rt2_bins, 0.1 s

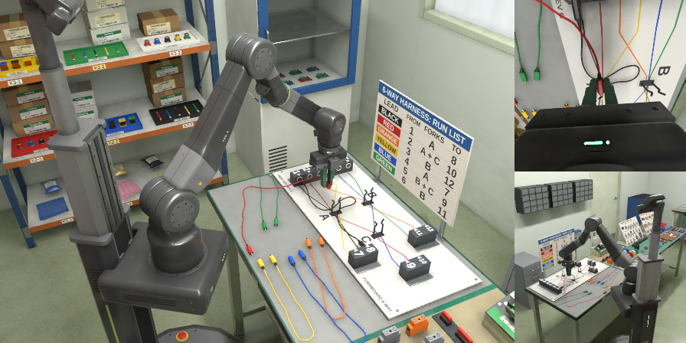R 434 406 106, -1 -1 -100, 82 57 -1, 13. Base. Camera 517 -916 1054, -19 80 -56, 98 21 -4

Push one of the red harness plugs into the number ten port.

0 138 117 127 128 128 128 255 128 128 128
